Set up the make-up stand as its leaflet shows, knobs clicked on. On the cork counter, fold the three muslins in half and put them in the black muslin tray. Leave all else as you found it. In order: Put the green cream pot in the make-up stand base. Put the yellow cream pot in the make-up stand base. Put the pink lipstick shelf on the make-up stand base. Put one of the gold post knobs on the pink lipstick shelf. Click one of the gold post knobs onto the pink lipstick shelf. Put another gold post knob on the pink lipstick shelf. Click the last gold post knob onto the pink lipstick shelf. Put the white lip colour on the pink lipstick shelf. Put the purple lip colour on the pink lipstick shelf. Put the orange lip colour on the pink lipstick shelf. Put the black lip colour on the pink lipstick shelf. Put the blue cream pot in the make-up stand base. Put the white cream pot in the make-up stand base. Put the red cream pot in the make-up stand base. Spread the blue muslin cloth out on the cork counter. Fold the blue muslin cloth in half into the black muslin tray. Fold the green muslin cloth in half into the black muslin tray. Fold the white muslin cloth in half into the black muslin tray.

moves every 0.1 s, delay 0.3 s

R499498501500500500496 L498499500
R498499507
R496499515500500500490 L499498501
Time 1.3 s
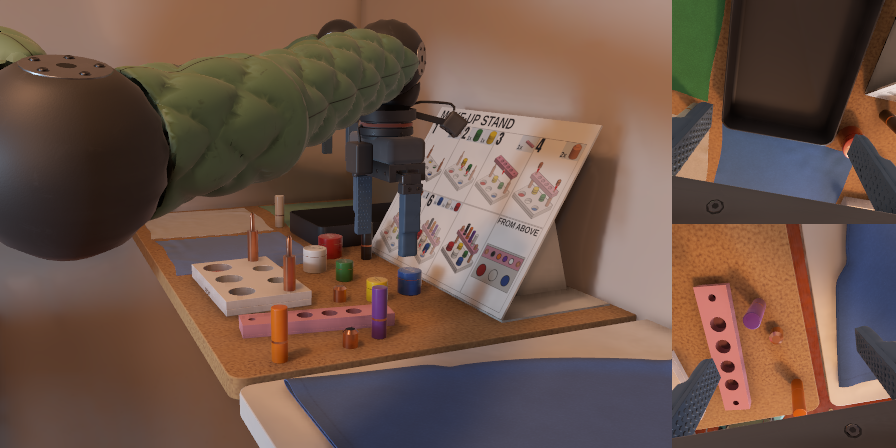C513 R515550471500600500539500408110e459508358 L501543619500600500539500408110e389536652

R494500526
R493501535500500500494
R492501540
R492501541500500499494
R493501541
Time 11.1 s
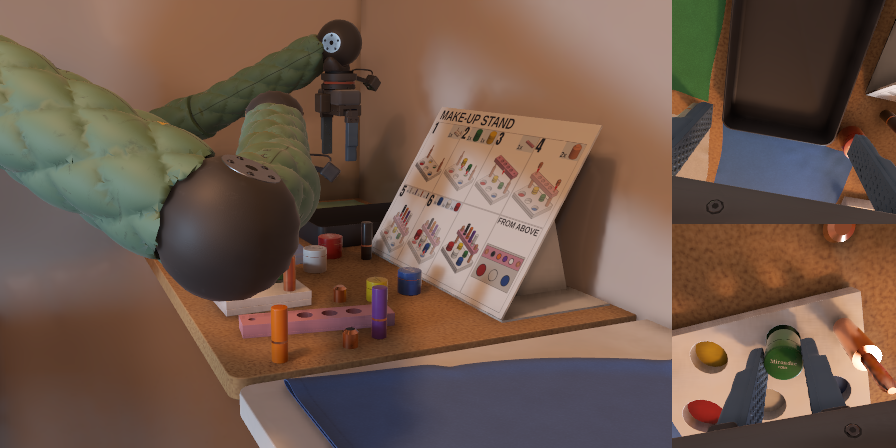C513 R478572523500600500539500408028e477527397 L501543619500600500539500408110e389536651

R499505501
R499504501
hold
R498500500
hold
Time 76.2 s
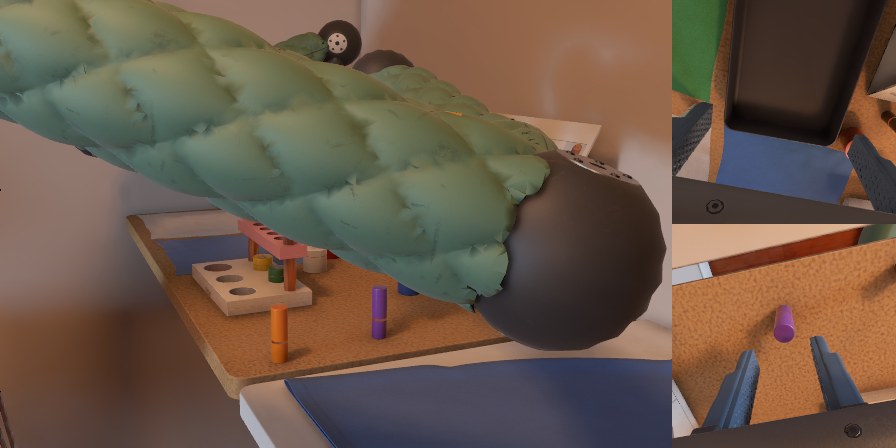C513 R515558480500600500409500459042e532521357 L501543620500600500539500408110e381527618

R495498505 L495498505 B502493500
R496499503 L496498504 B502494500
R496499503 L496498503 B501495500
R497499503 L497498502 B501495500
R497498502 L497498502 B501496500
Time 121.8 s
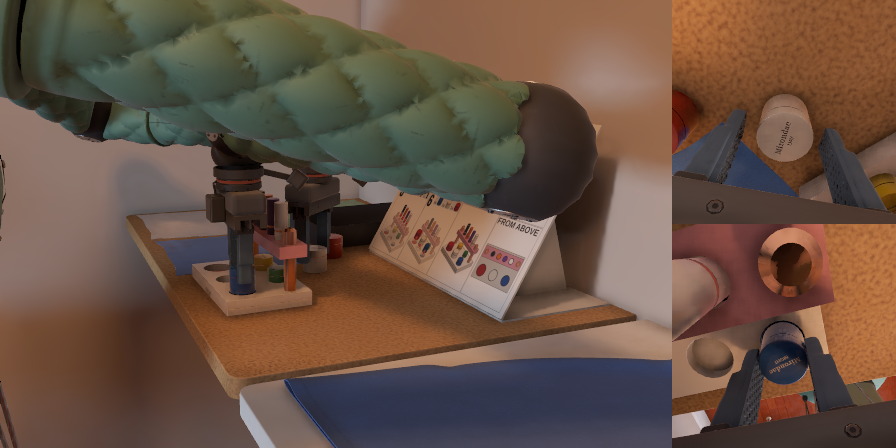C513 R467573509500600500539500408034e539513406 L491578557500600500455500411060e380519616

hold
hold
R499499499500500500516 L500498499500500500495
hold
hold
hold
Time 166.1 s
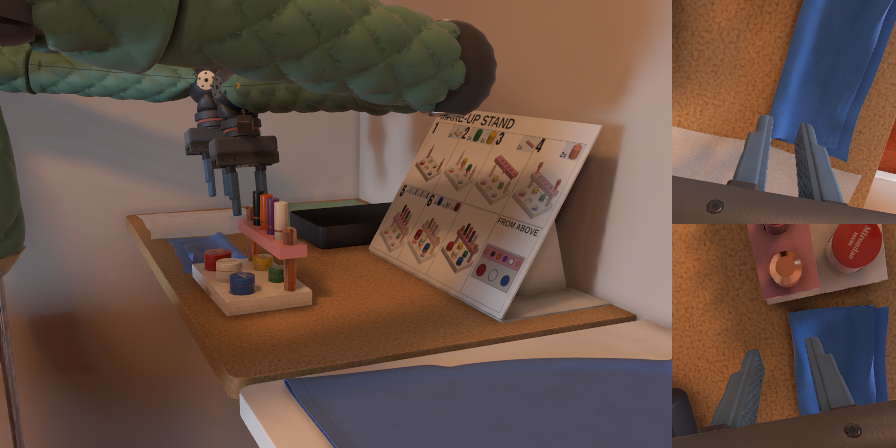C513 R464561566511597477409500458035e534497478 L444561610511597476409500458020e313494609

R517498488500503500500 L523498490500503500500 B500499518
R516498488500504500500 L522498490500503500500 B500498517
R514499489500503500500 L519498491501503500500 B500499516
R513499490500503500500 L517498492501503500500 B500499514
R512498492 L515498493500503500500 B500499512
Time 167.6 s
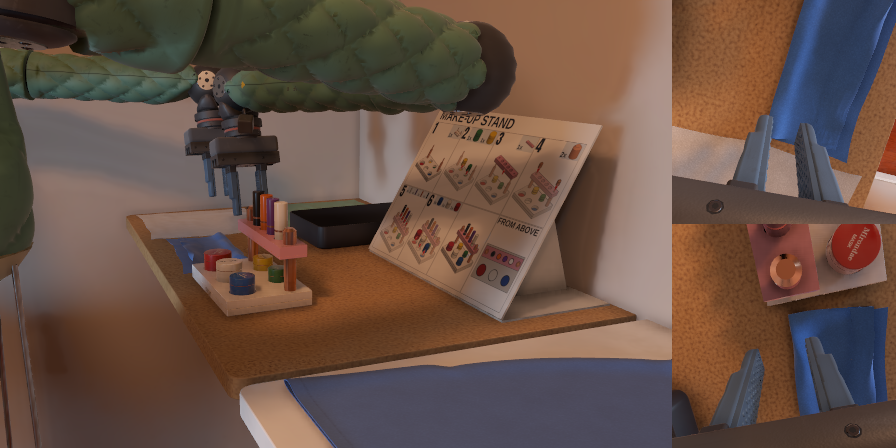C513 R464561566510597477409500458035e540497483 L444561610511597476410500457020e313498604

R506499492500501500500 L508498493500501500500e514501502 B502500507
R508498490500502500500 L511497490501502500500 B503501509
R509498488500503500500 L513498490501502500500 B504501511
R510499487500503500500 L514499488500503500500 B505501513
R511499485500503500500 L516499487500503500500 B506501515
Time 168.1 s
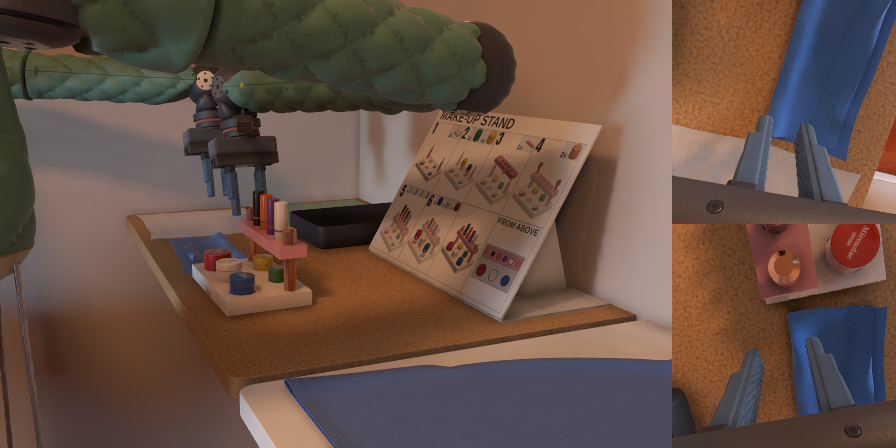C513 R463561566511597477410500457035e541497485 L443561610511596476410500457020e312497604

R513499483500503500500 L518499485500503500500 B506501516
R514498481500503500500 L520498484500503500500 B506501517
R516498481500504500500 L522498483500504500500e527503503 B507501518
R517498479500504500500 L523498481500504500500e528503503 B508501520
R518499478500504500500 L524498481500505500500e530504503 B508501522
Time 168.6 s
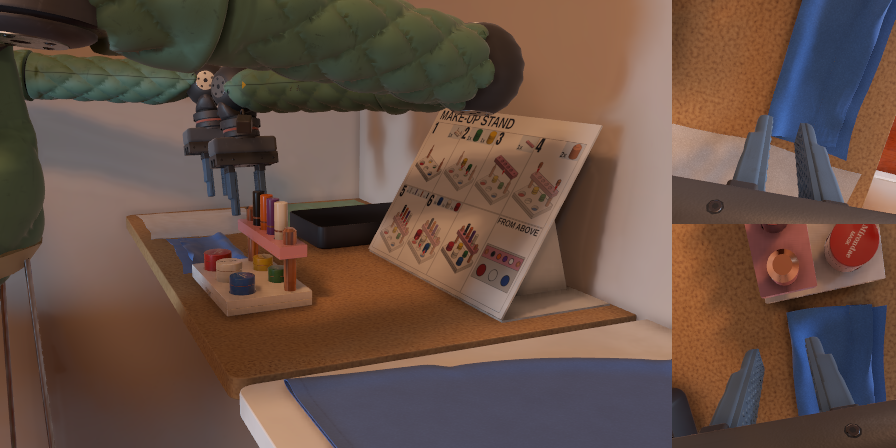C513 R463561566511597477409500457035e544497488 L443561610511597477410500457020e312498604

R518499477500505500500 L525499481500505500500e531505503 B508501523
R518498477500505500500 L526498479500505500500 B508501523
R518498476500505500500 L526498479500504500500 B508502523
R520499475500505500500 L527498478500504500500 B509502525
R520499476500505500500 L527498479500505500500 B509501525
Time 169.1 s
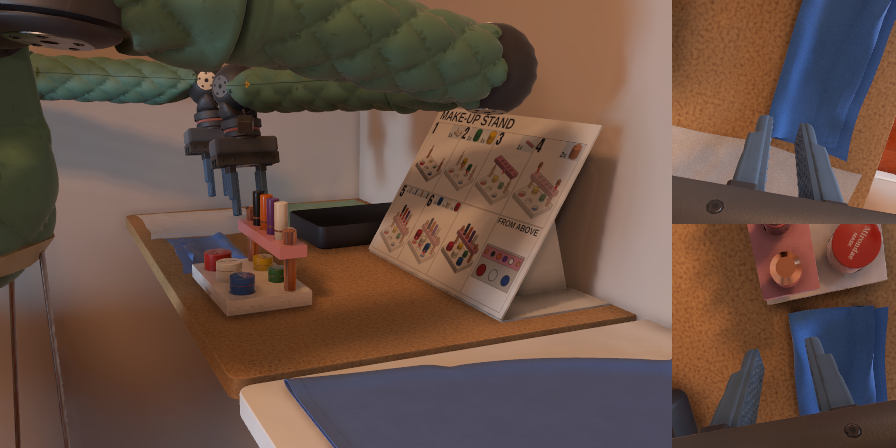C513 R463561566511597477409500458035e550497493 L443561610511597476409500458020e312499605

R519499476500505500500 L527499479500505500500e534503503 B509501524
R519499475500505500500 L527499479500505500500 B509502524
R519499476500504500500 L526498479501505499500 B509502524
R517498477500504500500 L525499480500504499500 B508501523
R517498478499505500500 L524498480500504500500 B508501523
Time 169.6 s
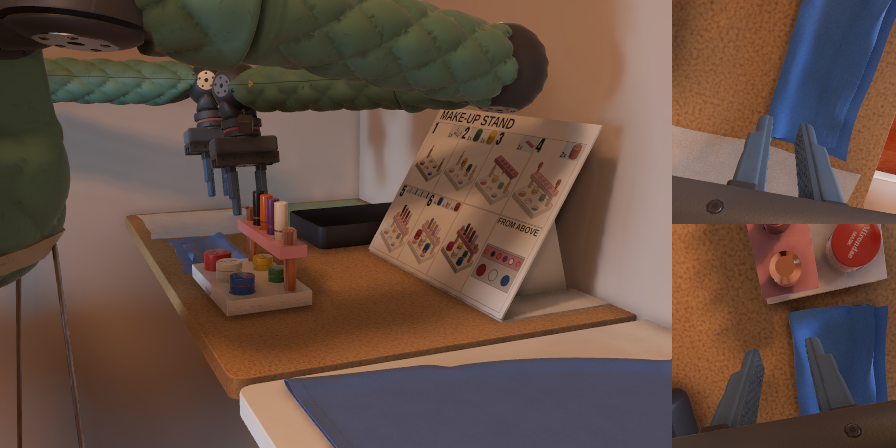C513 R463561566510597477409500458035e555497499 L444561610511597476409499458020e313500605

R517498479499505500500 L523499481500504500500 B508501522
R516499480500504500500 L522499483500504500500e528501502 B507501520
R514499481500503500500 L520499484500504500500e527501502 B507501519
R512498483500503499500 L518497484500504500500 B506501517
R511498484500503499500 L516498486500503500500 B506501516
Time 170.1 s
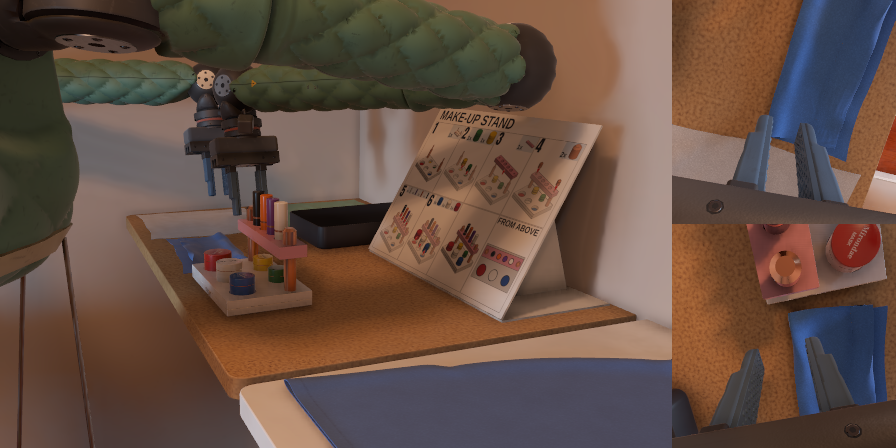C513 R464561566510597477409499458035e559496504 L444561610511597477410500457020e312502605

R510499486500503500500 L515499488500503499500 B505501514
R509499487500503500500 L512499490 B505501513
R507499489 L510499490500502500500 B504501511
R505498492500502500500 L508498493500502500500 B503500508
R504498493 L506498494 B502500506
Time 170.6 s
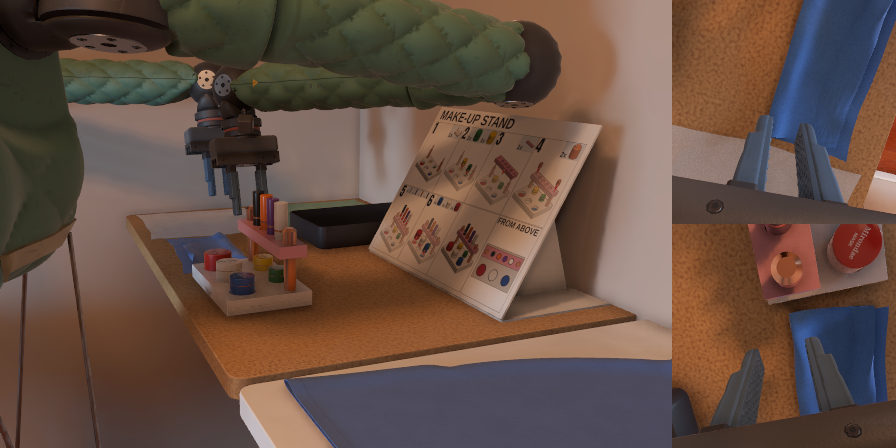C513 R464561566511597477410500457035e561495508 L444561610511597476409500458020e312502605

R503498495 L504498495500501500500 B502500505
hold
R499499499
hold
L499498499
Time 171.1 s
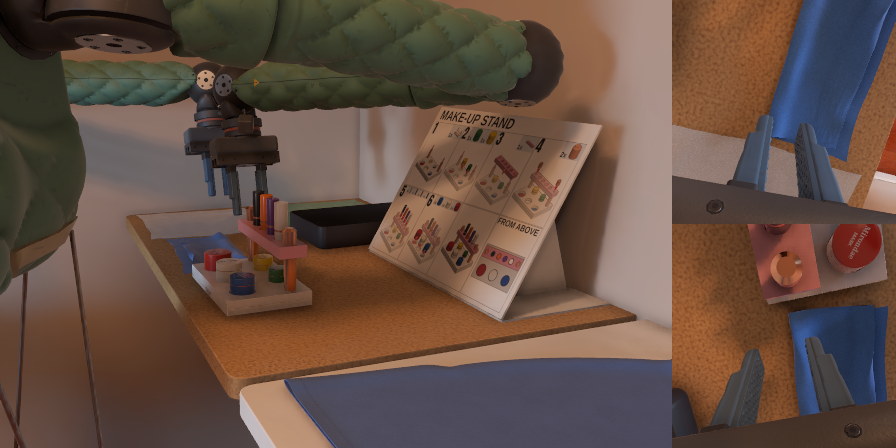C513 R463561566510597477410500457035e562495510 L443561610511597476409500457020e312503605

hold
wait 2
Re499495504
Re499486506
Re498480508
Re498475509
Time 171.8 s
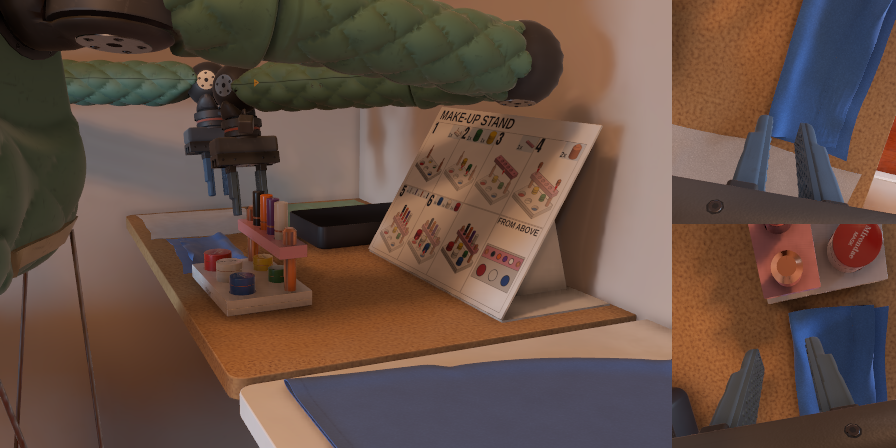C513 R464561566510597477410500457035e562495510 L443561610511597476409500458020e312503605

Re497477509
Re497476509
Re495476510
Re496478509
Re495477509 Le505502499
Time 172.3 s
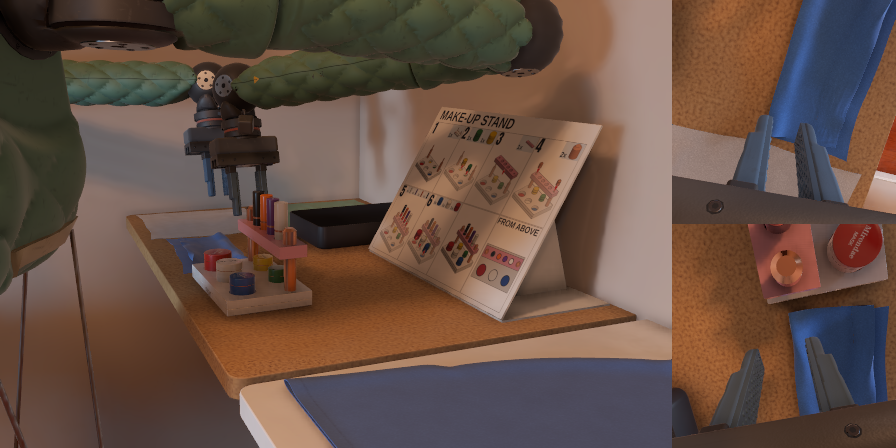C513 R463561566511597477410500457035e562484513 L443561610511597476409500458020e312503605

Re493477510
Re493474510
Re492477510
Re491474511
Re490476511
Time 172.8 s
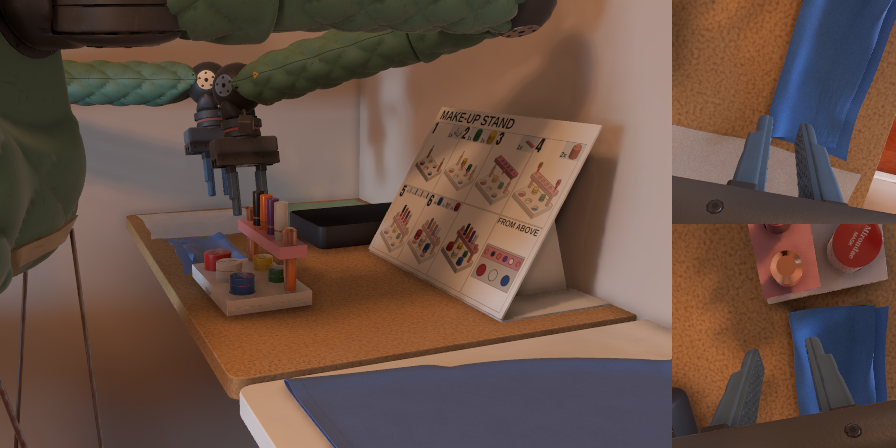C513 R463561566511597477410500457035e560470517 L443561610511597476409500458020e312503605

Re489475511
Re491481509
hold
hold
hold
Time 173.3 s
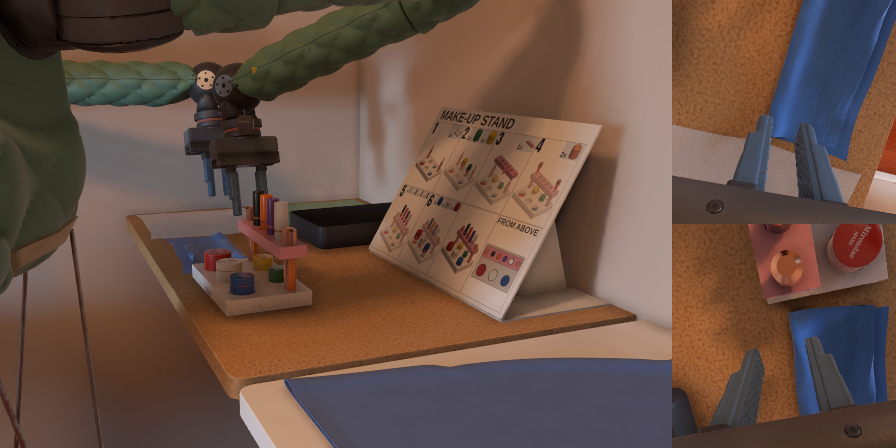C513 R464561566511597477410500457035e556455520 L443561610511597476409500458020e312503605

R498504499 L499503499500501500503
R496509499500501500500 L498509499500501500506
R495515499500502500500 L498515500500502500500
R494518500500503500500e493511513 L498519501500503500503
R494520499500503500500 L498521500500503500500
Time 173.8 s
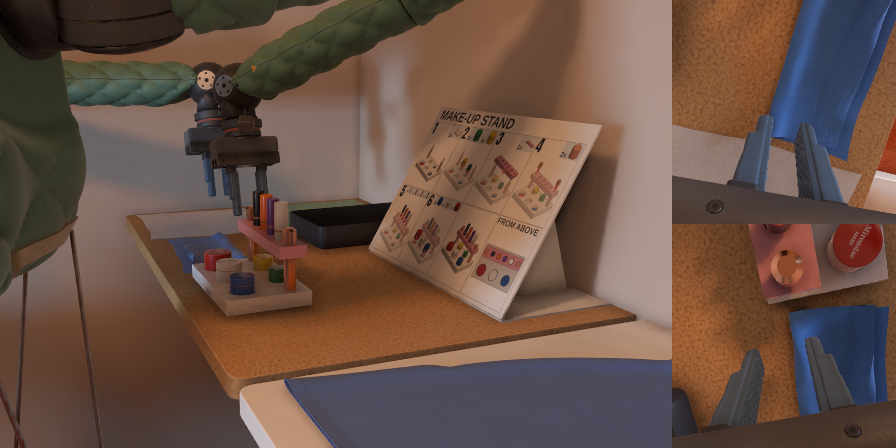C513 R463562566510597477410500457035e555453521 L444561610511597476409500458020e312504605

R494520499500503500500 L498521500500502500504e506510498
R494520499500503500500 L499520500500502499500
R494519499 L499518500501503499500
R495515499501502500500 L498515500
R496509499e500517503 L498509500500501500500
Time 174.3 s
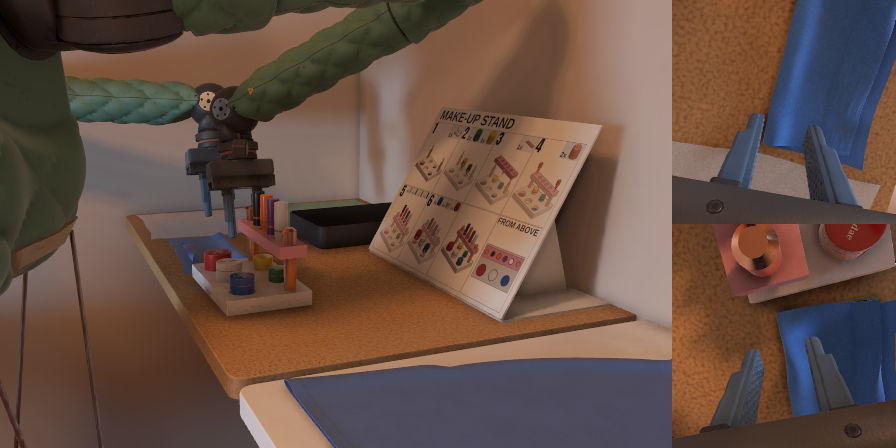C513 R461572566509597476408499462035e553458526 L443572611509596475408499462033e313508604

R498504499 L499503499500501500500
hold
L499499499
hold
hold
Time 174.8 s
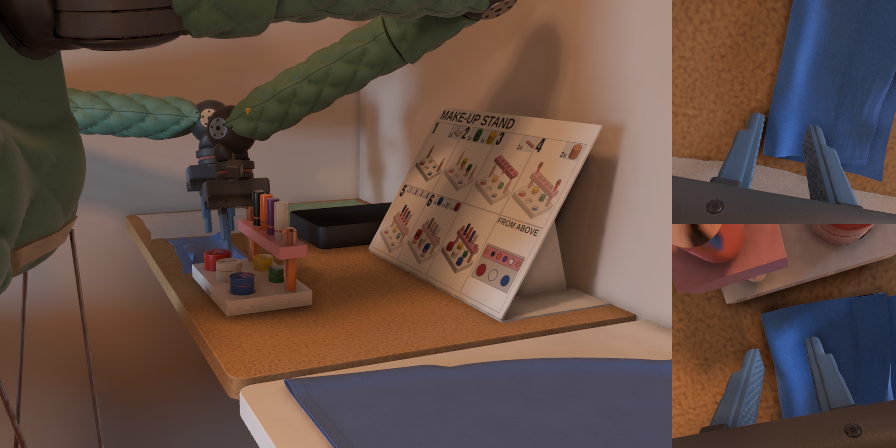C513 R459579566508597476406499465035e552465528 L443579611509596475406500465033e314512603

hold
R498498500 L499498500
R497498500 L498498500
hold
hold
R499499500
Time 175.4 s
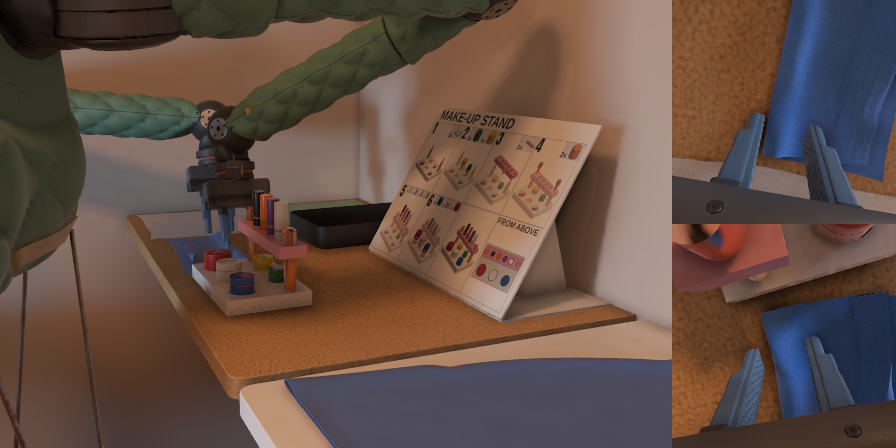C513 R459579567508597477407499464035e552465528 L443579611509597476406500465033e314512603

hold
R499500499 L499500499
R501504499 L500504499
R502508499 L500508499
R501507499 L500507499
R499504499 L500505499
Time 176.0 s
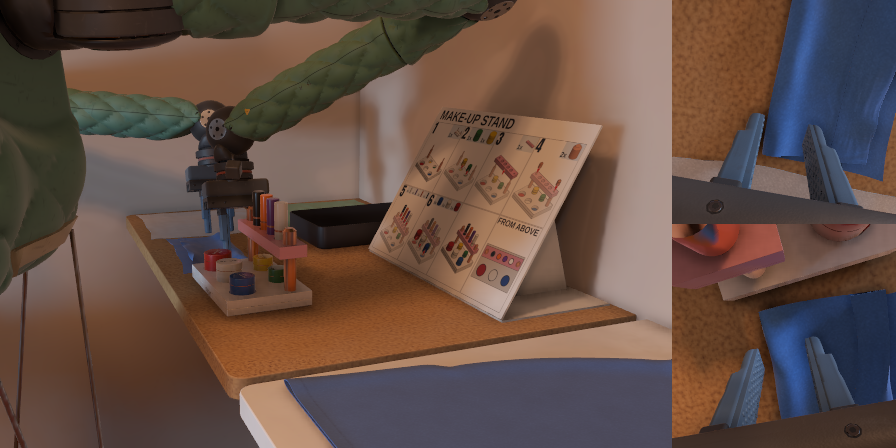C513 R459580567508597477407499464035e552465529 L443580611509597476406500465033e313512603

R499501499
R499501499
hold
hold
R499501499500500499494 L499501499500500500496
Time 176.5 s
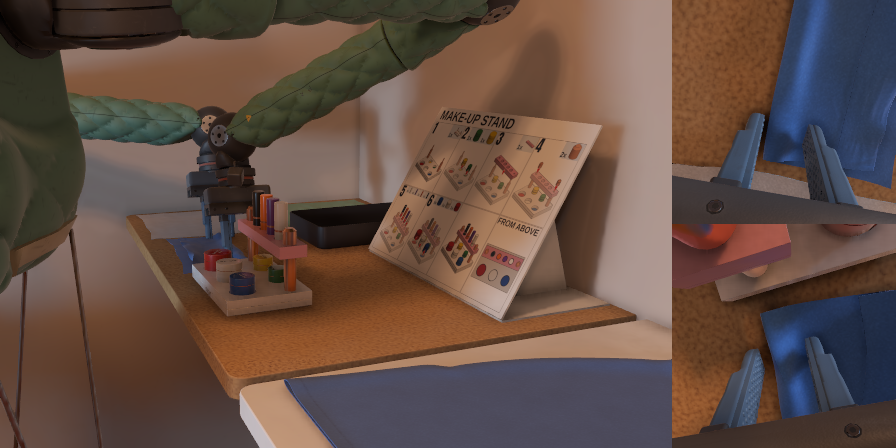C513 R459582567508597477407499464035e552467529 L443582611509597476406500465033e314513603

hold
hold
hold
R500502499500501500495 L500501499500500499495
hold
R500501499500500499500 L500501499500500499497
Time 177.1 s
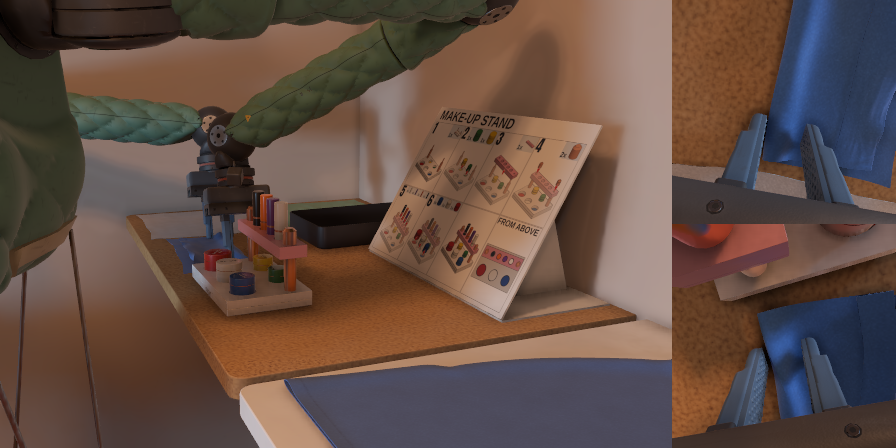C513 R459582567509597476407500464029e552467529 L443582611508597475406499465029e315513603

hold
R500501499500500499495 L499501499500500500497
hold
R500502499500500499494 L499501499501500499494
hold
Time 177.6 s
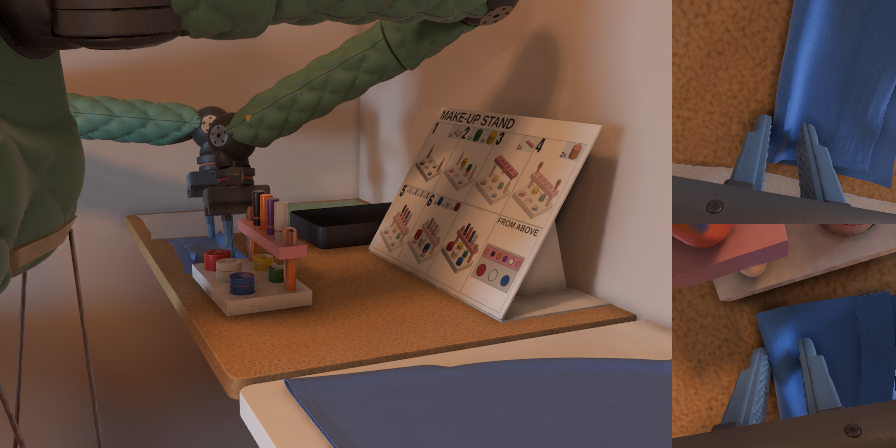C513 R459582567508597476407499465019e552467529 L443582611509596475406499465019e314513603

hold
R499502499500500500494 L499502498500500500494
hold
R499502498500500499495
R499502498500500499495
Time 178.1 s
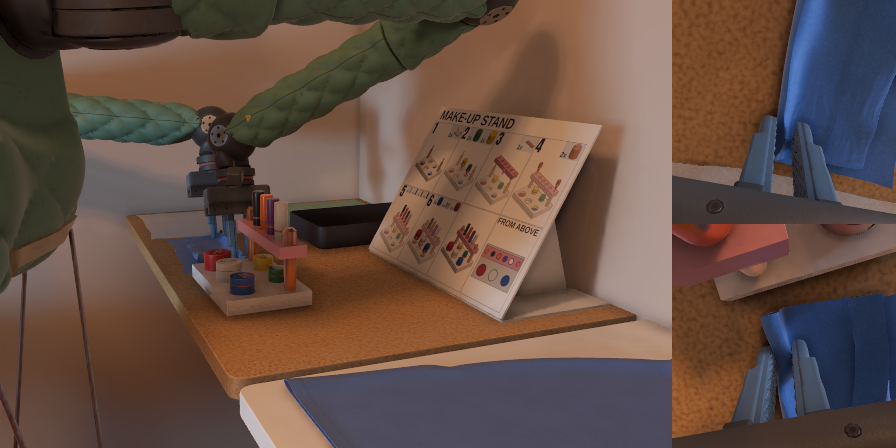C513 R459582567508597476407499464010e552467529 L443582611509597476406500465008e314513603

hold
hold
hold
R499502497500500500490
hold
hold
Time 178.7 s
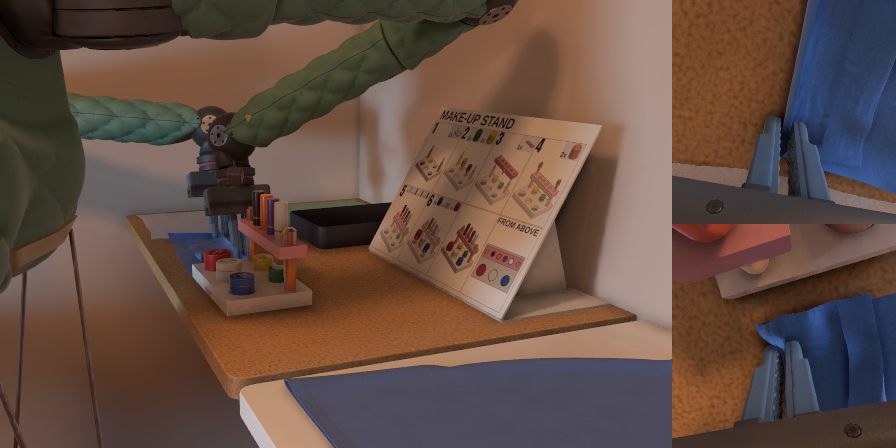C513 R459582567509597476407500464005e552467529 L443582611509597476406500465008e314513603

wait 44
R499500498 L498498499
R499496498 L498495499
R498492498 L498491499
R498488499 L497487499500500500495
R497485500 L497484499
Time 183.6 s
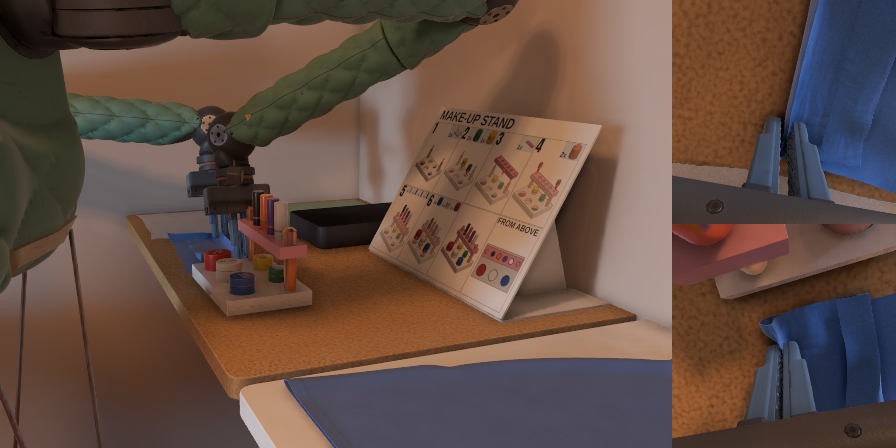C513 R459582567509597477407500464002e552467529 L443582611509597476406500465008e314513603

R497485500 L497485499
R497489500 L498489499
R498492500 L498492499e504498501
Le505498501
R499498499
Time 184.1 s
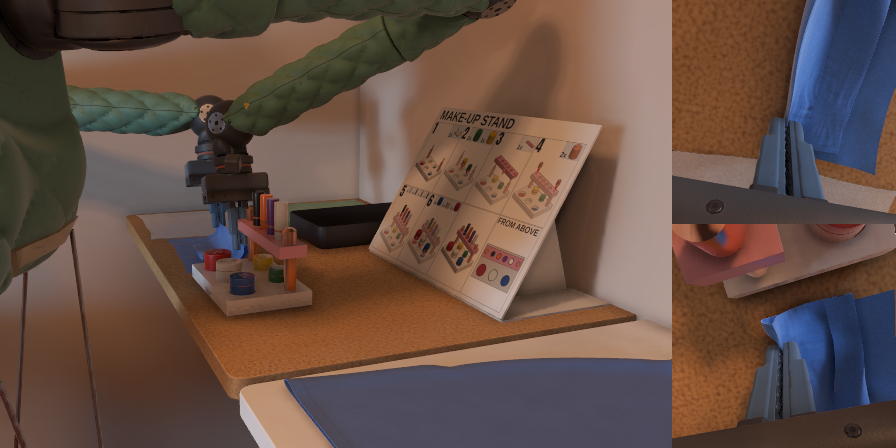C513 R459576567509597477407500464002e552464528 L442576611509597476406500465002e313511603

hold
hold
R497491499e496496504 L498491499
R495483499 L496482499
R493474500 L494473500
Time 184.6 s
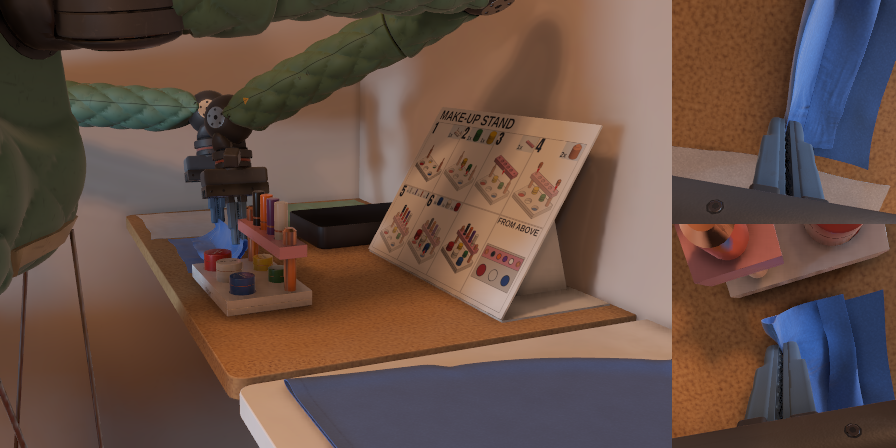C513 R458575567509597476407500464002e552463528 L442575611509597476406500465002e313509604

R493470500 L492469500500499500500
R495467502500498500500 L492468500500498500500
R497467503499497500500e497485500 L493467501500498500500e497486502
R498467506500496500500e497484500 L493467503499497500500e498483503
R500467507500495500500e497485500 L493468504499495500500e497485503
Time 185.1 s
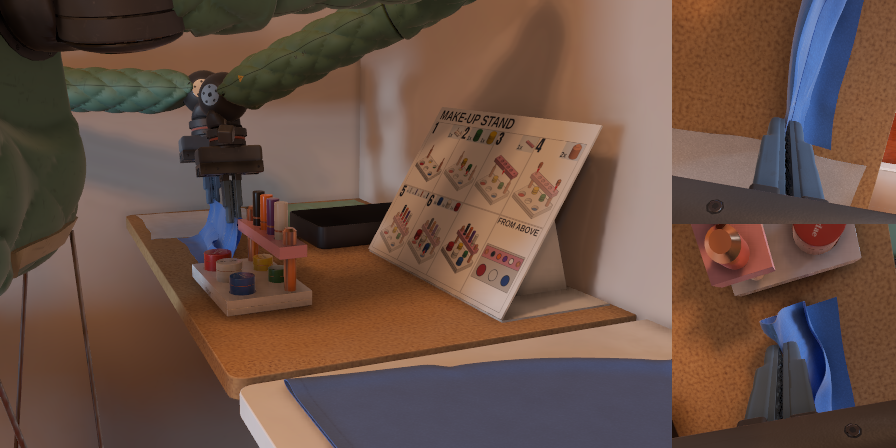C513 R456563568509597477407500464002e552458527 L439563611509597476407500464002e310505605

R504469510500493500500 L493469505500493500500e495490501
R508471513500491500500 L495470506500491500500e497491501
R512476515500489500500 L497476506500489500500
R517482516500488499500 L500482506500487500500
R521487517500486499500 L503487505500486500500
